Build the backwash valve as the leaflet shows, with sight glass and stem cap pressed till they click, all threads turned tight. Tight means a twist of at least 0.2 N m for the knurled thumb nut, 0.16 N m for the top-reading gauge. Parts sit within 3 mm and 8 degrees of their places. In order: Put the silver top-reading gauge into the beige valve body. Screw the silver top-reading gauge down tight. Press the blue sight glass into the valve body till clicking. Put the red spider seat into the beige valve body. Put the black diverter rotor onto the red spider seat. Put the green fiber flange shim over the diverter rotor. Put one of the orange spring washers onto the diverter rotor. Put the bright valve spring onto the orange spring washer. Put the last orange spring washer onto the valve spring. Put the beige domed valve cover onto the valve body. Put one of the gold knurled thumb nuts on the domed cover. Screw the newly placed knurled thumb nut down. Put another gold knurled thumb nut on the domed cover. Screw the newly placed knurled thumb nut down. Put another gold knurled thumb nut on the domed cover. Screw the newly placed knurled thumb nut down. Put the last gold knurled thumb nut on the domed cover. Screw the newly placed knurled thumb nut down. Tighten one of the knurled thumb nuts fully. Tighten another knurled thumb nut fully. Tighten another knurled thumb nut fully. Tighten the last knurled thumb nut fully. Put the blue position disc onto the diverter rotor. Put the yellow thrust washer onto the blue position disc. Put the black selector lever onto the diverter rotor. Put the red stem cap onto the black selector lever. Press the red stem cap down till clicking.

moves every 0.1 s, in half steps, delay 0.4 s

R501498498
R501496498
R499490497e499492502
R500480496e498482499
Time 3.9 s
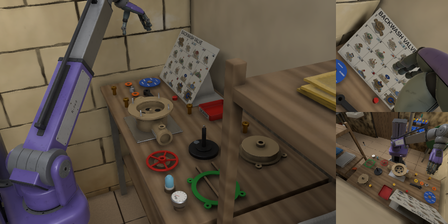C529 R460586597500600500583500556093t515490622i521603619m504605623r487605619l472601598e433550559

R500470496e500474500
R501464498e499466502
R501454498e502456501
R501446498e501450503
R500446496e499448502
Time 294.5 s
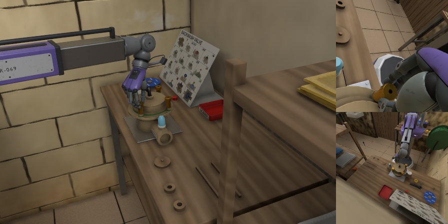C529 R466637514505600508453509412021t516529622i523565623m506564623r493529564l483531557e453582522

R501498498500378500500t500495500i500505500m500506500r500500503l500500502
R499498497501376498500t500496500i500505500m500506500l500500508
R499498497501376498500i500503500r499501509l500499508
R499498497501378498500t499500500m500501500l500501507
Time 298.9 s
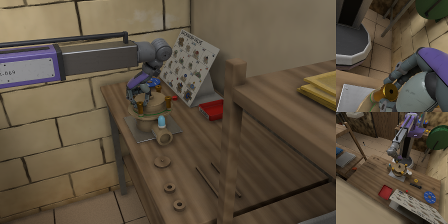C529 R466637514509600499401509511020t515529622i524564623m506563622r492530575l483531566e467583505

R503498499500624500500t503517494i498491498m500491497r500499496
R503498499501624498500r500499496l500500498
R502498496501624498500m500492497r500499496l500500498
R502498496501624498500r500500496
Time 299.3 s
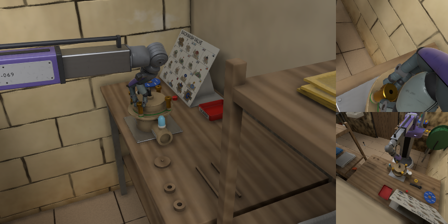C529 R466637514506600492438510578019t514529622i524563623m506563623r492529570l484530561e460583490

R502500496499624497500
R500500496499624497500
R500498496499622497500
R500498496499624497500r500500497l500501500
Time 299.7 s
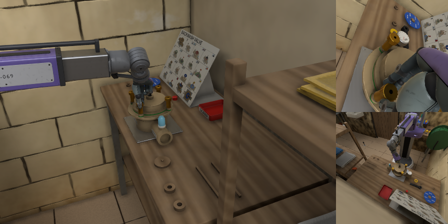C529 R467637514497599490520510597019t515529622i524563623m506563623r492528567l484530557e443582483

R498500495499622497500
R498500495497624497500
R498498495496624498500
R498498495496624498500
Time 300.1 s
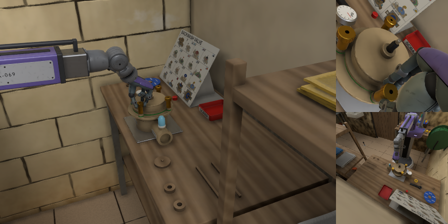C529 R467637514490599496587511548019t514529622i524563623m507563623r492528565l483530557e427582489

R497498497498624499500
R497498497498624499500
R497498497497624501500
R496498498497624501500
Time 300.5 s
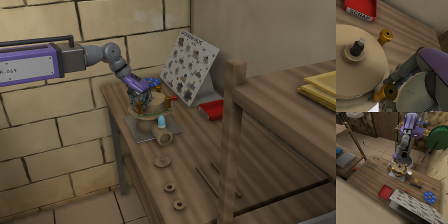C529 R467637514491599504593510465019t515529621i524563623m507563623r492528564l483531556e423582504

R496498498497624501500
R496498498499624502500
R498498499501622503500
R498498499498598504500
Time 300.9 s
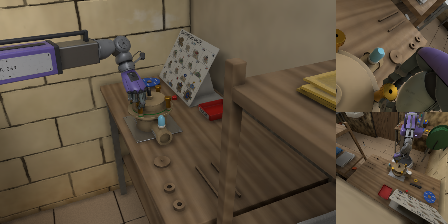C529 R466637514498600509534510406019t515529621i524563623m507563623r492528564l483531556e434583519

R498498499498552504500
hold
hold
hold
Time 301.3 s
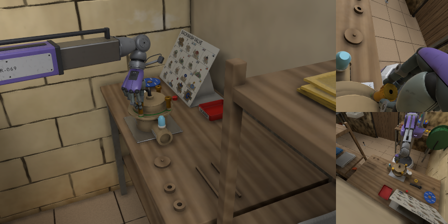C529 R466637514505600508455509411019t514529621i524562623m507563623r492528564l483531556e452583522

Rt501509498i499495499m500496499r500500499
Rt500499500i500499500m500499500r500500501
Ri500501500m500501500r499500500
R501498498500492500500i500501500r500500499
R501498498500452500500t500500499i500501500m500501500r500500499
R501498498503408499500t500499500i500501500m500501500
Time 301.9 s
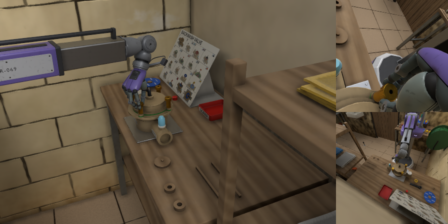C529 R466637514504600507449508414020t514528622i524563623m507563623r492528564l483531556e454583522

R501498498503384499500t500495500i500505500m500505500r500500501
R502498496501378498500t500494500i499509499m500508499r500501506l499501504
R501498498498376499500t501497500i499507499m500506499l500500505
R501498498499376497500i500503500m500503500r499502510l500500509
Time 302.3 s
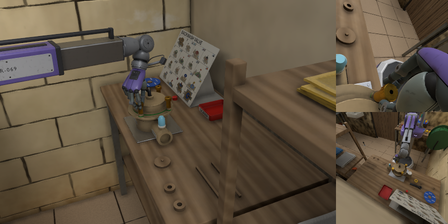C529 R466637514502600509478509403024t514526621i524565623m507565623r492528565l483531557e447583523

R500498500501376498500t501502500r499502508l500501507
R501498498501376498500l499501507
R501498498503376499500l499501506
R500498500503376499500r500501501l500500504
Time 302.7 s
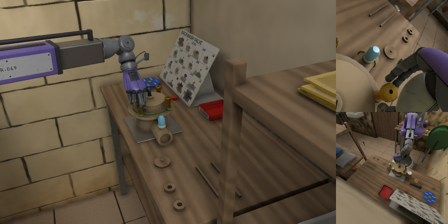C529 R466637514494600507559509420035t515522622i523573623m507572622r492529571l483531562e430583515

R500498500503378499500l500500502
R500496500503376499500
R500498500504378500500
R502498501504376500500
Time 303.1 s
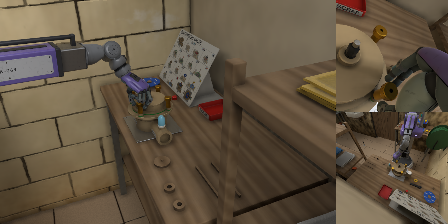C529 R466638514490599499599510494034t515524621i524572623m507572623r491531578l482532570e422583499

R501498503504376500500
R499498502502376501500
R497498501502376501500
R498498499501376503500
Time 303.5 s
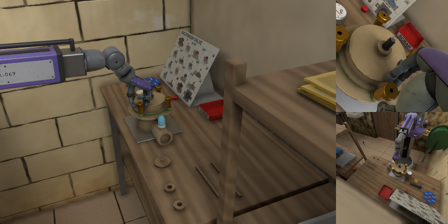C529 R466637514493599492569510572034t515524621i524572623m507572623r491531578l482532570e430582485

R499498497501376503500
R499498497501376503500
R496498498500374504500
R496498498498376504500
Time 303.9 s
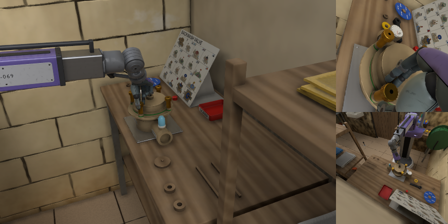C529 R466637514502599490490510599033t515524621i524572623m506572623r491531578l482532570e448583484

R499498497498378504500
R499498497498384504500
R498496499498424504500
R498496499499470502500
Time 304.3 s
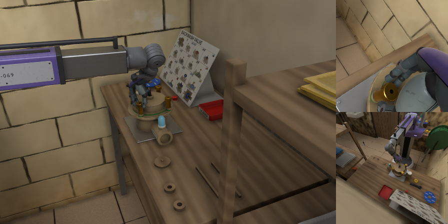C529 R466637514509599495418510556033t515524621i524572623m507572623r491532578l482532570e463583495

hold
hold
hold
Rt500502501i500495500m500496500
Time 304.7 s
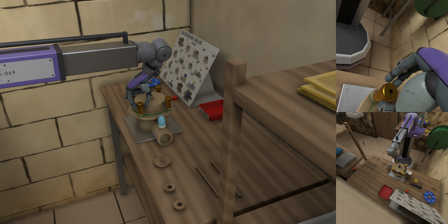C529 R466637514509600500401509505033t515524621i524572623m507572623r491532578l482532570e467583506

Rt500504501i500493500m500495500
Rt500504500i500493500m500495500
Rt500505500i500493499m500495500
Rt500505500i500493499m500495500
Rt499500500i500498500m500495500
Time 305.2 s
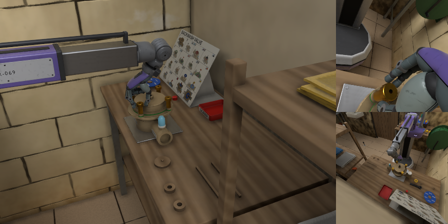C529 R466637514509600499401509505028t515525622i524568623m507569623r491532578l482532570e467583506

Rt500502499m500499500
Rt501509497i499496499m500497498r500499499l501500499
Rt501516495i498492498m499494497r500499496l502499496
Rt501514495
R499498497500524500500t501513496r500499496l502499496
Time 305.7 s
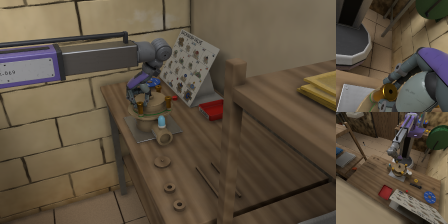C529 R466637514509600499401509505021t515528622i524564623m507564623r491531578l482532570e467583506

R500498500500570500500r500499496l502499496
R500498500500608500500r500499496l501499496
R500498500501622498500t502513496i499492498m500493498r500499496l501499496
R500498500501624498500t502515495i499491498m500492497r500499496l501500497
R503498499501624498500t502517495i499490498r500499496l501500497
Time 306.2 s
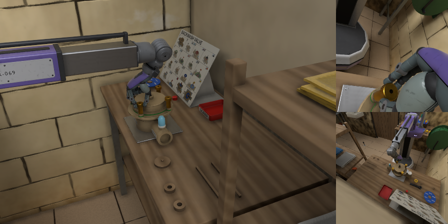C529 R466637514509600497404509525020t515529622i524564623m506564623r492530573l483531565e467583502

R503498499501624498500t502518494i498490498m500492497r500499496
R501498498501624498500r500499496l500501498
R501500498501622498500t502518494r500500496
R502500496501622498500
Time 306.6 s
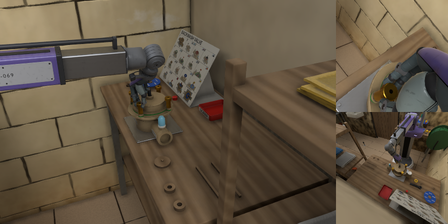C529 R466637514504600491457510590019t515529622i524563623m506563623r492529569l484530560e456583487

R502498496499622497500
R500500496499624497500r500500497l500500499
R500500496499622497500
R500500496499622497500
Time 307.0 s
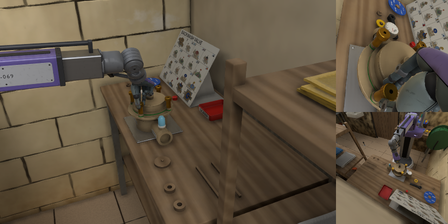C529 R467637514495600491540510591019t515529622i524563623m506563623r492528566l483531558e438583483

R498500495498624499500
R498498495498624499500
R498498495496624500500
R498500495496624500500
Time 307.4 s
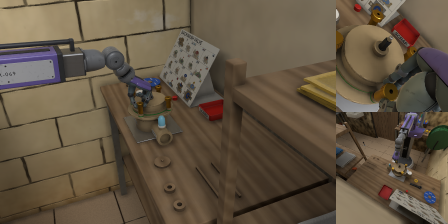C529 R467637514490600498595510528019t515529622i524563623m506563623r492528564l483531556e424583492

R497500497497624501500
R497498497497624501500
R497498497497624501500
R496498498497624501500
